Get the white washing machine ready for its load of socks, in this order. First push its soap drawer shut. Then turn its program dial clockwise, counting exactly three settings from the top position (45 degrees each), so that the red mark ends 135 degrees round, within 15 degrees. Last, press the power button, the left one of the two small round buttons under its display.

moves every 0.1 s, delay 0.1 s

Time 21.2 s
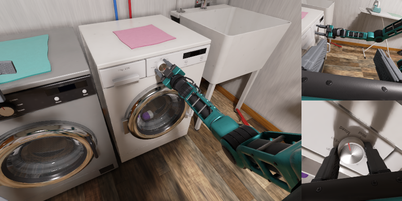C542 R515598423457499590434568469051e558587304 L429546318592513536537500407094e398577239

hold
hold
R501503499499500498513
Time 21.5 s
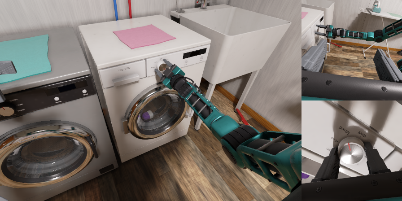C542 R515599423456499590434568469051e559587304 L429546318592513536537500407094e398577239

R501502496
R504502491
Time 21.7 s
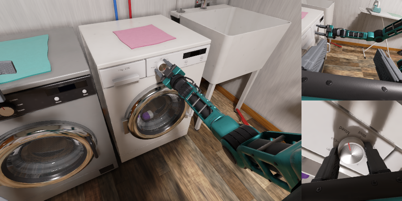C542 R515598423457499590434568469051e559587303 L429546318592513536537499407094e398577238

R508501485
R516500485497503498500
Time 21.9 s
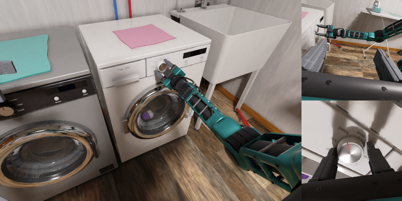C542 R516599421457500590434568468063e561588302 L429546318592513536537499407094e398577238

R524503487494507497500
R533504501492510496500
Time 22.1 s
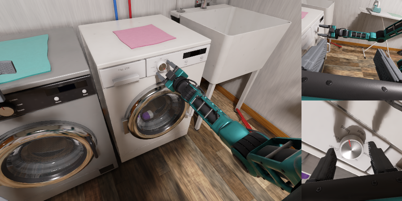C542 R519599417459503591434568468064e566589298 L429546318592513536537499407094e398577238

R539507518491511495500
R544507527490512494500
